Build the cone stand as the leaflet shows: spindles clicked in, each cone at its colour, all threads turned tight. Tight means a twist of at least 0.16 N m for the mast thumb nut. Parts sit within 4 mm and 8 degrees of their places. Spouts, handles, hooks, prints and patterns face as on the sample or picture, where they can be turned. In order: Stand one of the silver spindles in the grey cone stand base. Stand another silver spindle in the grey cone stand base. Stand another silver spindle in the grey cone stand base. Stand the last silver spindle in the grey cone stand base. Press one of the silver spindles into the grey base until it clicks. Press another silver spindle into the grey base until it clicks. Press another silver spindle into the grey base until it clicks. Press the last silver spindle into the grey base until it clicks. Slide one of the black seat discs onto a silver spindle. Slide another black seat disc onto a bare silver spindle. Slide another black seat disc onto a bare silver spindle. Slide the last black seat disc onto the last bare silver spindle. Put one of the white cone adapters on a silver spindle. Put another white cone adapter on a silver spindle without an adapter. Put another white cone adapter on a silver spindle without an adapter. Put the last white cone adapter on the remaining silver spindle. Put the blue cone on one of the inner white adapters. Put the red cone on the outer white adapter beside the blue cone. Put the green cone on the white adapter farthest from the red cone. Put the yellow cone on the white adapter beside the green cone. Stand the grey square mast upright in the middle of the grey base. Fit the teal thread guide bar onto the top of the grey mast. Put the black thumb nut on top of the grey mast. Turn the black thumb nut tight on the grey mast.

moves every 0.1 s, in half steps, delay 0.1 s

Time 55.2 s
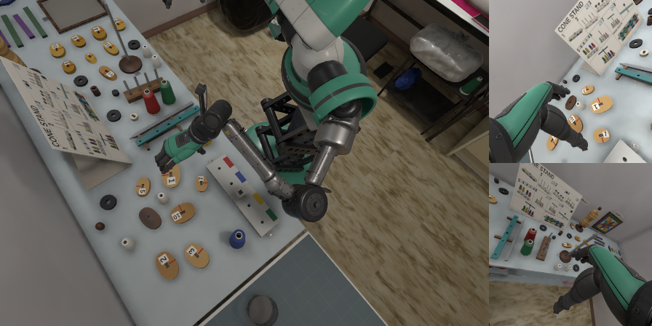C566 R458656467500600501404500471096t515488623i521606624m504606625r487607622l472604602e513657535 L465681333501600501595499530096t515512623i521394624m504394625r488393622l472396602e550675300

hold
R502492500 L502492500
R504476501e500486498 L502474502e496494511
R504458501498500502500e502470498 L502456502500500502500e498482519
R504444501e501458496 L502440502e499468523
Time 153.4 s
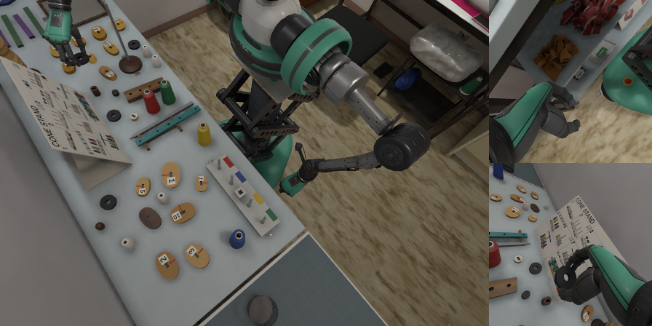C566 R376678418502599490491490401045t515513625i524573625m506573625r490541556l478542551e428660505 L567768345531594514586466538030t515476624i524431625m507431626r490460566l478461559e602638326

R601508440494482499500e510512510
R602520442496480499500e509518502
R600524442496480501500
R600530442498482500500
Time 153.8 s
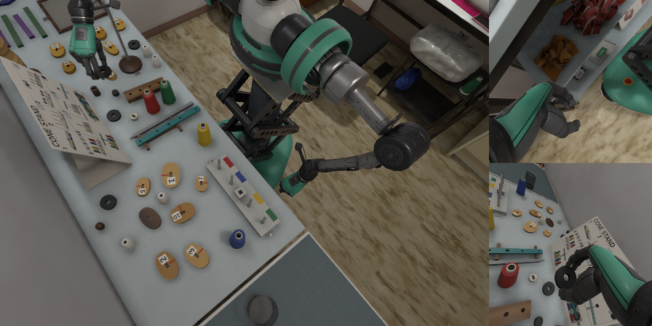C566 R397681406503599487504487401045t515513625i524573625m506573625r490542556l478542551e430662506 L567768345531594514586466538030t515476624i524431625m507431626r490460566l478461559e602638326

R600534442498482500500
R598532443498482500500
R598534443500480502500
R599534440503480503500
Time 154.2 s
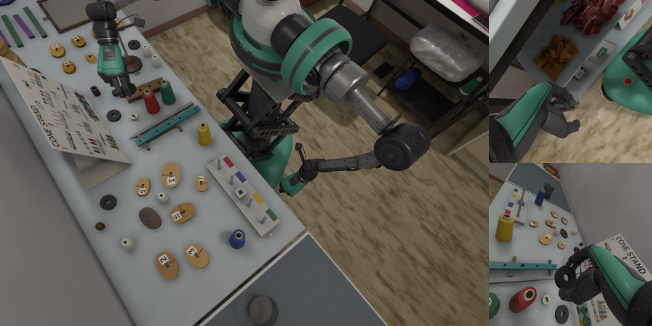C566 R417688395504599487517487402045t515513625i524573625m506573625r490542556l478542551e431668500 L567768345531594514586466538030t515476624i524431625m507431626r490460566l478461559e602638326

R599534440503480503500
R599530438503482503500
R599528438503482503500
R598522436505480503500
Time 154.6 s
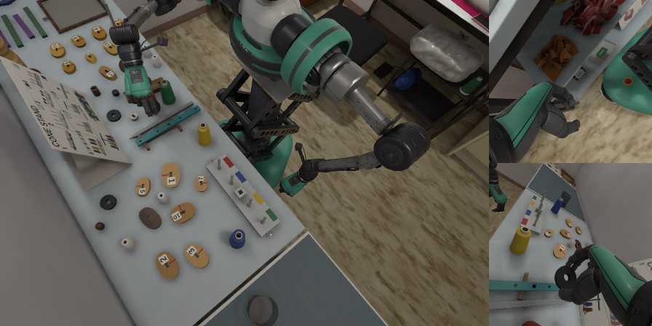C566 R437695382503599490530490405045t515513625i524573625m506573625r490542556l478542551e430676488 L567768345531594514586466538030t515476624i524431625m507431626r490460566l478461559e602638326

R598518436505480503500
R598514434505480503500
R598512434505482503500
R597508433505482503500
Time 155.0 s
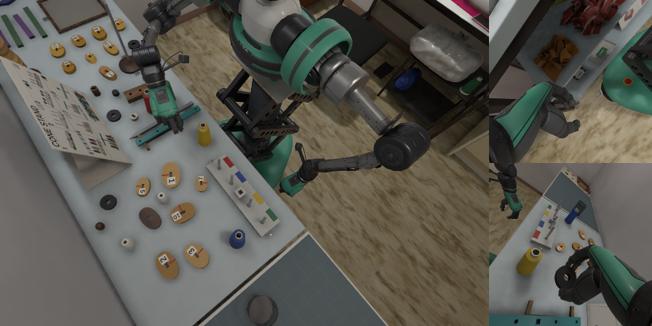C566 R457698370502600495543494410045t515513625i524573625m506573625r490542556l478542551e432681470 L567768345531594514586466538030t515476624i524431625m507431626r490460566l478461559e602638326

R597504433504482501500
R597500431504480501500
R595500431502480502500t500514498i500493499r499501500
R590500434502482502500
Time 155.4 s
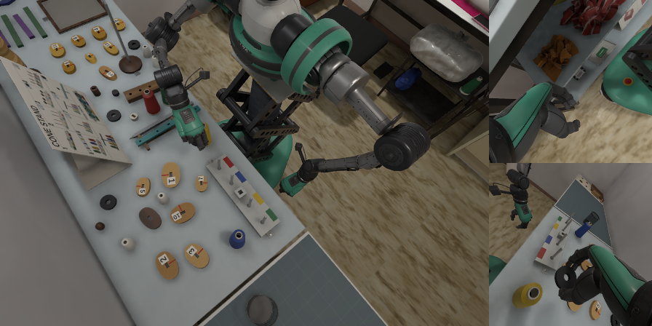C566 R477699356501600498555498416045t515513625i524573626m506573625r490542556l478542551e437682449 L567768345531594514586466538030t515476624i524431625m507431626r490460566l478461559e602638326

R577502443500486500500
R560504456500488500500
R540508470500492498500
R523510482500496498500
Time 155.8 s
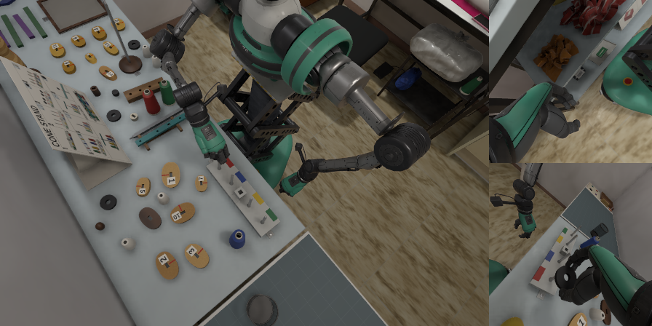C566 R490700346501600500562499422045t514513624i525573626m507573625r489543556l478542551e443680436 L568768345531594514586466538030t515476624i524431625m507431626r490460566l478461559e602638326

R508508492498498500500
R503504497
hold
hold
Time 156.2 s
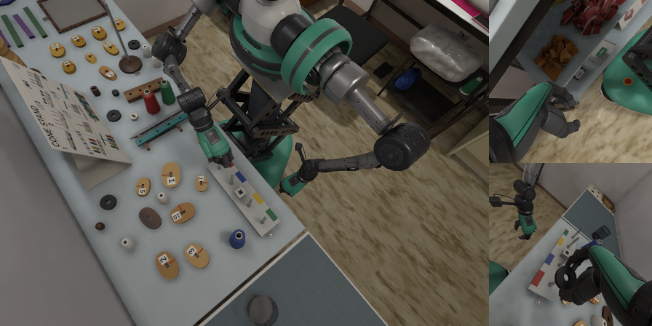C566 R491701345501600499563499422045t514513624i525573626m507573625r489543556l478542551e444681436 L567768345531594514586466538030t515476624i524431625m507431626r490460566l478461559e602638326

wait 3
R496508501502500500500
R494520499504500499500
R495536497504500499500
R498548498
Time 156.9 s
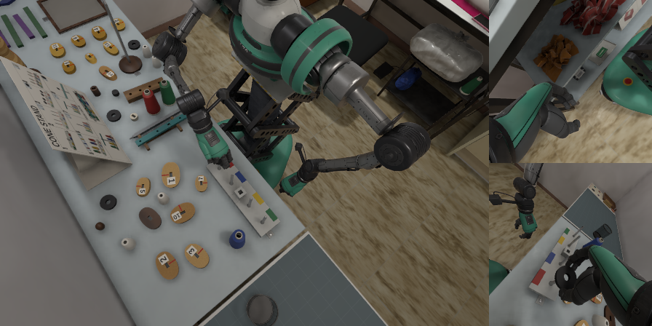C566 R490705345501600501563500422045t514513624i525573626m507573625r489543556l478542551e444682436 L567768345531594514586466538030t515476624i524431625m507431626r490460566l478461559e602638326

R500564500t502514499m499494499
R500574500
R500570500
R500558500
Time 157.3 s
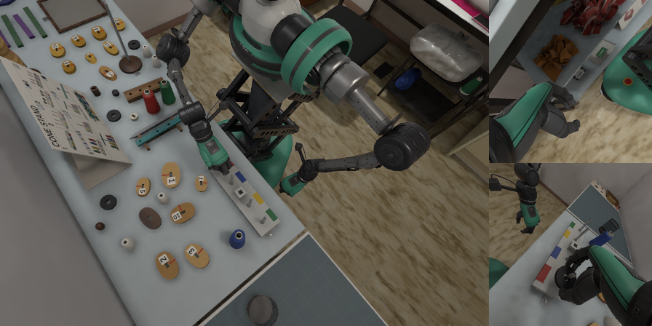C566 R490719345501600501563500422045t515513625i524573626m506573626r489543556l478542551e447686439 L567768345531594514586466538030t515476624i524431625m507431626r490460566l478461559e602638326

R500542500
R500526500
R500512500
hold
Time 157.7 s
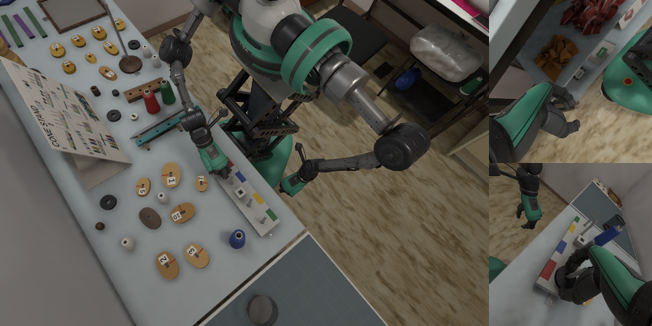C566 R490725345501600501563500422045t515513625i524573626m506573626r489543556l478542551e448687440 L567768345531594514586466538030t515476624i524431625m507431626r490460566l478461559e602638326

hold
R500498502t500511499i499494499m500495499
R500496500t500504500i500498500m500498500
Rt500499500i500501500m500501500
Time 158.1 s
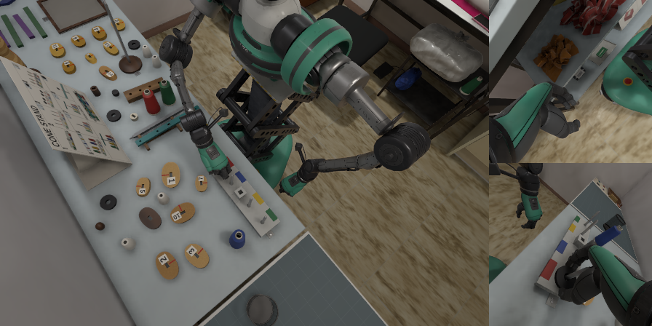C566 R490725345501600501563500422045t515513625i524574626m506573626r489543556l478542551e448687440 L567768345531594514586466538030t515476624i524431625m507431626r490460566l478461559e602638326

R500492500t500499500i500501500m500501500
R498472502t500498500i500502500m500502500
R498446500t500498500i500503500m500502500
R498420500t500495500i500507500m500507500r500499501l500499501
